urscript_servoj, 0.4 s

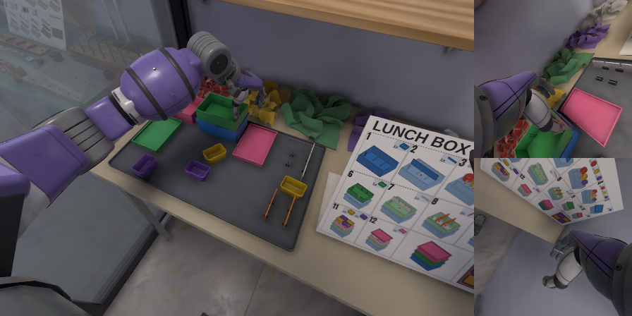R joints -13 147 23 132 114 -78 71, 261 -272 281, -79 -26 -55, 60 -48 -64, 46, tips 15 16 124, 21 78 125, 4 78 125, -12 79 122. L joints 64 38 -39 88 50 -65 1, 594 202 130, 3 5 -100, -89 46 0, 66, tips 15 -8 124, 23 -89 125, 6 -90 125, -10 -40 66. Torso joints 468. Base. Head 24 54. Camera 135 30 567, 54 24 -81, 41 -91 0
servoj([-0.2189, 2.5596, 0.3966, 2.3018, 1.9886, -1.3692, 1.2380]) # right
rq_move(132) # right
set_thumb([0.015, 0.016, 0.124]) # right
set_index([0.021, 0.078, 0.125]) # right
set_middle([0.004, 0.078, 0.125]) # right
set_ring([-0.012, 0.079, 0.122]) # right
servoj([1.1169, 0.6701, -0.6891, 1.5304, 0.8641, -1.1335, 0.0103]) # left
rq_move(78) # left
set_thumb([0.015, -0.008, 0.124]) # left
set_index([0.023, -0.089, 0.125]) # left
set_middle([0.006, -0.090, 0.125]) # left
set_ring([-0.010, -0.040, 0.066]) # left
set_torso([0.468])
set_base([0.000, 0.000, 0.0000])
set_head([0.4188, 0.9429])

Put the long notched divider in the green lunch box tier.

rq_move(133) # right
set_thumb([0.015, 0.017, 0.124]) # right
servoj([1.1503, 0.6024, -0.7541, 1.4956, 0.9688, -1.1125, -0.2435]) # left
rq_move(176) # left
set_thumb([0.015, -0.026, 0.124]) # left
set_index([0.023, -0.068, 0.125]) # left
set_middle([0.006, -0.070, 0.125]) # left
set_ring([-0.010, -0.041, 0.066]) # left
set_head([0.4188, 0.9419])
